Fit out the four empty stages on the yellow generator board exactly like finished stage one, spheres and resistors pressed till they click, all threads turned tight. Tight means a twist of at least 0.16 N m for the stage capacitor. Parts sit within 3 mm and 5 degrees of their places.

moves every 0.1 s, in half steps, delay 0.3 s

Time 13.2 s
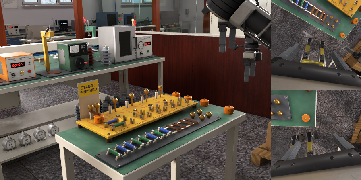C515 R633580575500600500555500584110e698500594 L586537514500600500555500584110e562495447

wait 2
R502498503
R504496507500504500500
R505496511501506502500
R507494514501508502500e517502496
R510492519501508502500e523502495
R513490523502510503500e529504493
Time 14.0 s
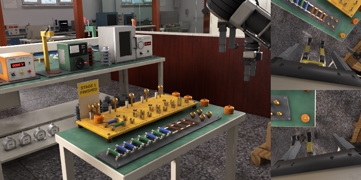C515 R634580576500600500556500583110e699500594 L586537514500600500555500584110e562495447

R515490523502512503500e534510494
R518490524499514503500e537514495
R518490524498514504500e537516495
R518490524499514506500e539520493
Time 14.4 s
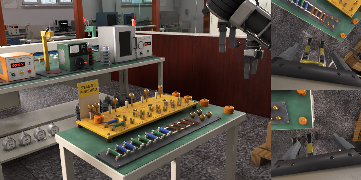C515 R636578579498600501561500580110e704501593 L586537514500600500555500584110e562495447

R520492523499514506500e541524492
R520494520496514505500
R518496517494514506500
R516498513494512506500
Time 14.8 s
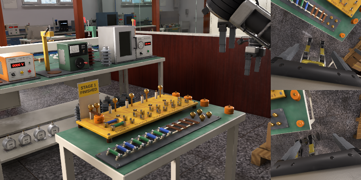C515 R640576585494600501569504572110e712505592 L586537514500600500555500584110e562495447

R513500508493510504500e529542500
R509502506492508506500e521548503
R504504502490506507500e519550504
R501504497490502507500e513552506
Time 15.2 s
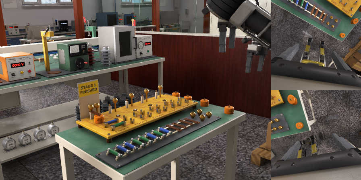C515 R644575589489599497576510565110e721512591 L586537514500600500555500584110e562495447

R496506493489500505500e502554511
R489506491491498504500e497552514
R485504488491494504500e487548516
R483504485492492503500e482544519
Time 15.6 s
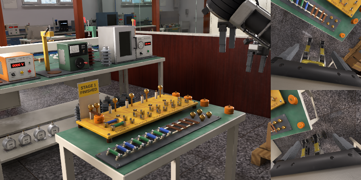C515 R644576589484598490577518561110e725523592 L586537514500600500555500584110e562495447

R479502483494490502500e474540519
R477500484496488501500e470536520
R477498484497486499500e466528520 Le501500502
R476496482502484499500e464522522
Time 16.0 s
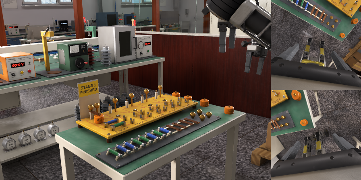C515 R641577586483597483574524563110e723533595 L586537514500600500555500584110e562495447

R475492483503482498500e456512524
R476490485505482497500e457504522
R479490490505484497500e459498518
R482488491507486496500e458494516
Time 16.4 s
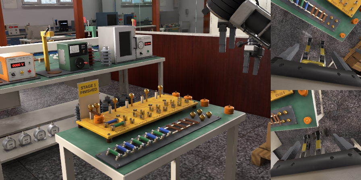C515 R636576582485597481567524570110e715539599 L586537514500600500555500584110e562495447

R484488491508486494500e461490514
R486488493511486495500e463486513
R488488496511488495500e465482509 Le502498499
R490486499511490495500e470480505
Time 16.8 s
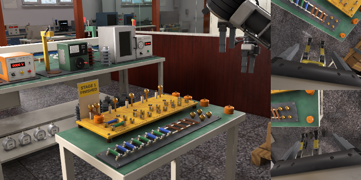C515 R632574580490598484559519579110e706540603 L586537514500600500555500584110e562495447

R491486501511492495500e472480504
R493488500511492495500e476480504
R494490502509494496500e479480502
R497490502507496496500e484482501
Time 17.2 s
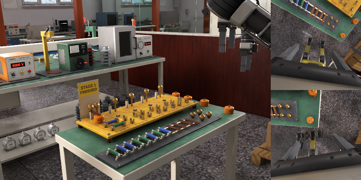C515 R629571579495599491552510585110e699536605 L586537514500600500555500584110e562494447

R497492502507496496500
R498494501506496498500
R498496501504498499500
hold
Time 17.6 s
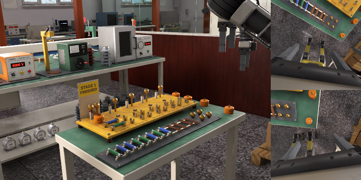C515 R628569579499600497549503587110e695532605 L586537514500600500555500584110e562494447

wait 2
B500500502
B500500511
B500500524
R499500498 L499500498 B500500537
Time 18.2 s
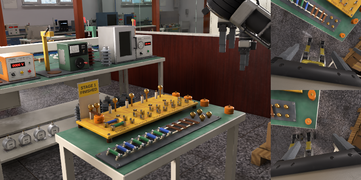C515 R628568580500600500548500588110e693531605 L586537514500600500555500584110e562494447

B500500548
R499500498 B500500559
R497500499 L499500498 B500500567
B500500573
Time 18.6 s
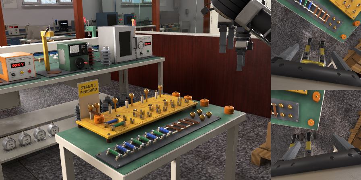C515 R622568577500600500542500591110e685531607 L584537509500600500549500587110e565494440

B500500576
B500500577
B500500576
R500500500500498500500 B500500572
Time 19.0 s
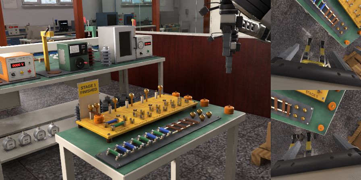C515 R606568569500600500527500596110e659531609 L580537495500600500534500594110e574494422

B500500566
R502500500500500500500 B500500558
B500500548
B500500536
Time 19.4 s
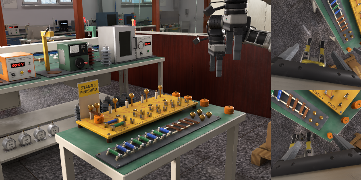C515 R585568551500600500501500600110e630531604 L578537474500600500510500600110e589494403

R500500502 L500500502 B500500524
hold
R502500502 L500500502 B507500502
R502500502 L500500502 B519500499
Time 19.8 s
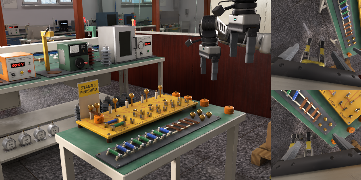C515 R576568540500600500487500599110e612531598 L580537462500600500496500600110e601494393

B534500500
B547500500
B556500501
B560500501
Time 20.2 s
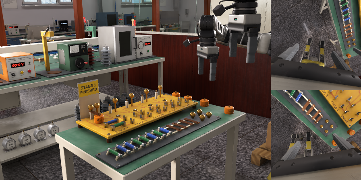C515 R572568538500600500485500599110e607531597 L578537460499600500493500600110e599494392

B560500500
B555500500
B546500500
B534500501
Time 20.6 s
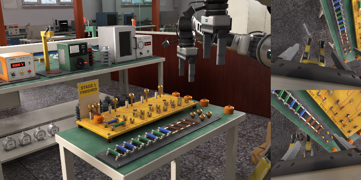C515 R549568536500600500484500599110e584531596 L554537458500600500493500600110e577494390

B520500500
hold
B501500500
hold
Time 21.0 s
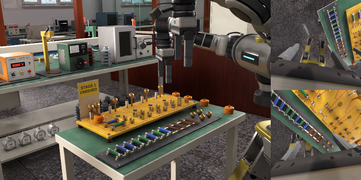C515 R528568534500600500484500599110e564531594 L534537456500600500493500600110e556494389

B502500500
B504500500
B506500500
B506500500
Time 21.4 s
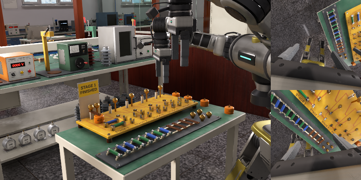C515 R527568534500600500484500599110e562531594 L533537456500600500493500600110e554494389

B506500500
B507500500
B508500500
B509500500
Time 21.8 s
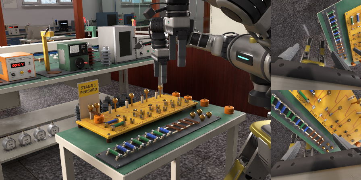C515 R524568534500600500484500599110e560531594 L530537456500600500493500600110e552494389

B509500500
B509500500
B510500500
B510500500
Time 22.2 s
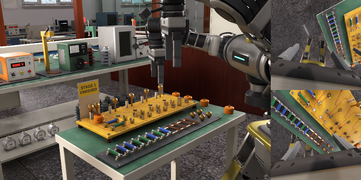C515 R522568534500600500484500599110e557531594 L527537456500600500493500600110e549494388

B511500500
B511500500
B511500500
B511500500
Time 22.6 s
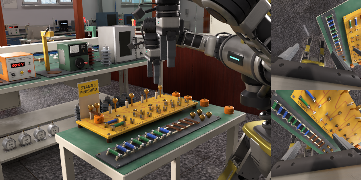C515 R517568533500600500484500599110e553531593 L523537456500600500493500600110e545494388

B511500500
B511500500
B510500500
B510500500
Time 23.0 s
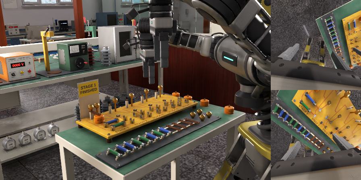C515 R512568533500600500484500599110e548531593 L518537455500600500493500600110e540494388

B510500500
B510500500
B509500500
B508500500
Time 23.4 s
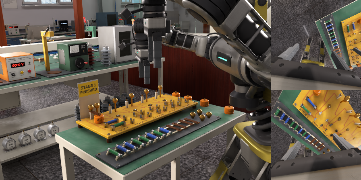C515 R508568533500600500484500599110e544531593 L514537455500600500493500600110e536494387

B508500500
B507500500
B506500500
B505500500
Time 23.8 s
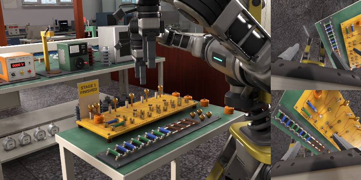C515 R504568533500600500484500599110e540531592 L510537455500600500493500600110e532494387

B505500500
B504500500
B503500500
hold
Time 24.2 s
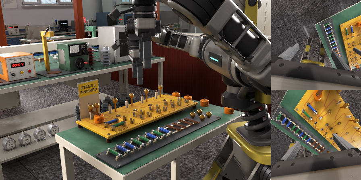C515 R501568532500600500484500599110e537531592 L507537455500600500493500600110e529494387

hold
hold
hold
hold
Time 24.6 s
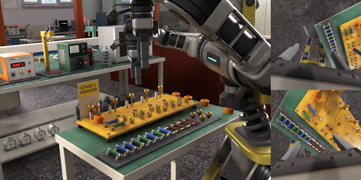C515 R500568532500600500484500599110e536531592 L506537454500600500493500600110e528494387

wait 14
B500500496
B500500489
B500500481
B500500475
B500500469
B500500462
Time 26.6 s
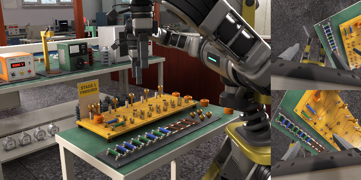C515 R501568533500600500486500599110e537531593 L506537455500600500494500600110e527494388

R502500502 L500500502 B500500456
B500500450
B500500444
B500500439
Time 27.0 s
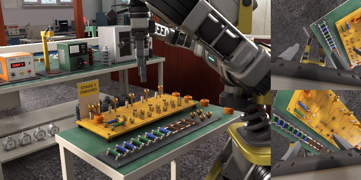C515 R508568543500600500496500600110e548531597 L504537465500600500505500600110e519494394

B500500435
B500500430
B500500426
B500500423
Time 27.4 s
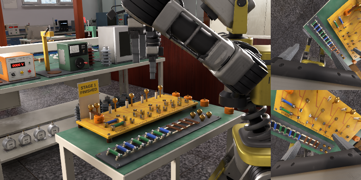C515 R519568554500600500511500599110e569531602 L504537477500600500519500598110e507494406

B500500420
B500500418
L501500502 B500500416
B500500415
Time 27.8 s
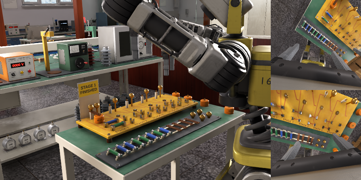C515 R538568567500600500532500595110e598531603 L507537496500600500540500592110e495494426

R501500502 B500500414
B500500414
B500500414
B500500416
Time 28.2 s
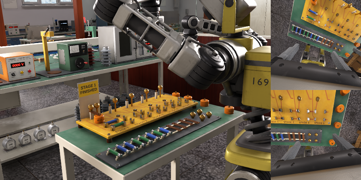C515 R563568577500600500555500584110e630531597 L515537516500600500562500579110e486494451

B500500418
B500500420
B500500422
B500500425
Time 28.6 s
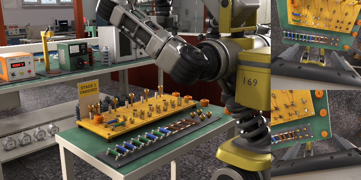C515 R593568580500600500576500565110e660531583 L530537535500600500581500558110e484494477

B500500429
R498500499 B500500433
L498500499 B500500438
B500500443
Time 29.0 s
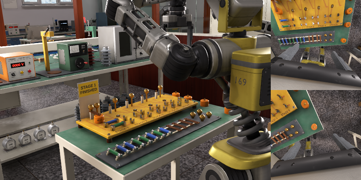C515 R618568576500600500589500546110e683531563 L546537547500600500592500538110e487494502

B500500449
B500500454
B500500461
B500500467
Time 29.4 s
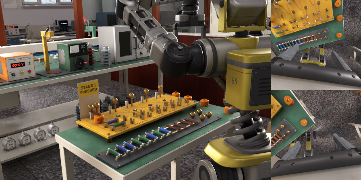C515 R636568569500600500596500529110e698531544 L559537553500600500598500521110e495494520

B500500474
B500500480
R498500502 L498500500 B500500487
hold
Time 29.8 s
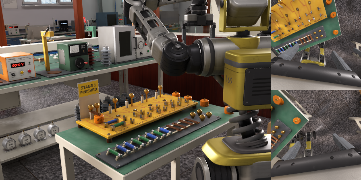C515 R646568564500600500598500518110e706531530 L569537556500600500600500510110e501494531

B498500504
B494500516
B488500530
L498498498 B483499544
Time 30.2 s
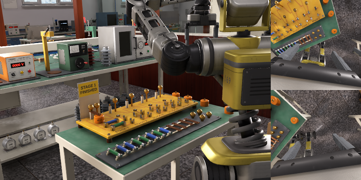C515 R649568562500600500599500515110e708531526 L571537557500600500600500507110e503494535

R498498500 B479499555
R498500500 L498500498 B476499564
R498500500 B474498570
B472498575
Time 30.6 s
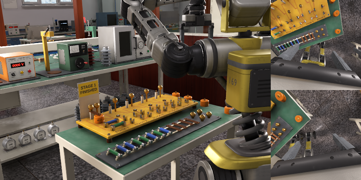C515 R640568562500600500597500525110e704531531 L563537549500600500599500517110e499494523

B472498576
B472498575
B473498570
B476499564
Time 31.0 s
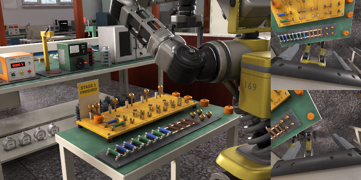C515 R622568560500600500589500545110e692531543 L549537530500600500593500537110e492494493

B480499555
B484499544
L501500503 B488499531
R502500501 B493500517
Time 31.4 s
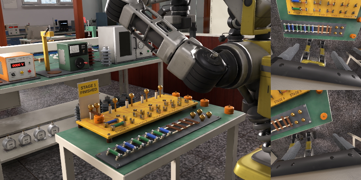C515 R607568554500600500580500560110e677531551 L541537512500600500585500553110e492494461

R502500501 B501500506
R502500501 L500500503 B515500500
B531500499
B545500500
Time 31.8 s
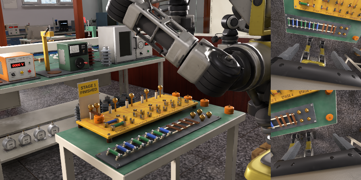C515 R600568550500600500573500568110e669531554 L539537502500600500579500561110e495494446

B553500501
B554500501
B549500500
L501500498 B539500500
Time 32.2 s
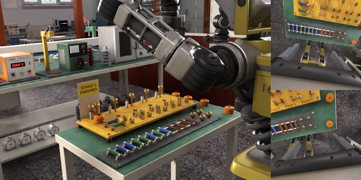C515 R593568559500600500573500568110e663531563 L532537511500600500579500561110e488494455

B524500500
hold
hold
hold
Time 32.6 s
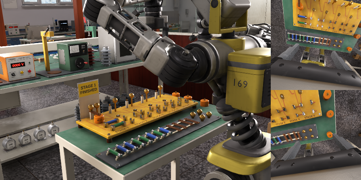C515 R579568577500600500573500568110e649531580 L517537529500600500579500562110e475494472

hold
hold
hold
hold
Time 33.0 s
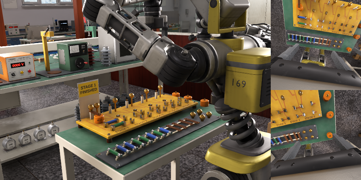C515 R579568577500600500573500568110e648531581 L518537529500600500579500562110e474494473

B501500503
B503500513
B505500523
R497500500 B506500525
B504500515
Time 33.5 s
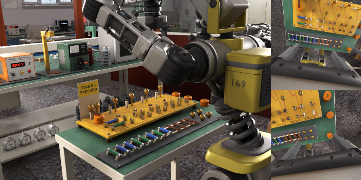C515 R579568577500600500573500568110e648531581 L517537529500600500579500562110e474494473

hold
R503500500
hold
hold
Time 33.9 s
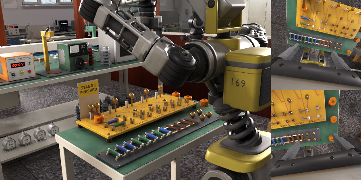C515 R570568579500600500569500573110e640531587 L512537527500600500575500566110e472494468

hold
hold
R494514492498500499460 L500518497498500499460
R486530480498502499460 L495538493498500499460
R470538461497502497460 L486560480497500497460
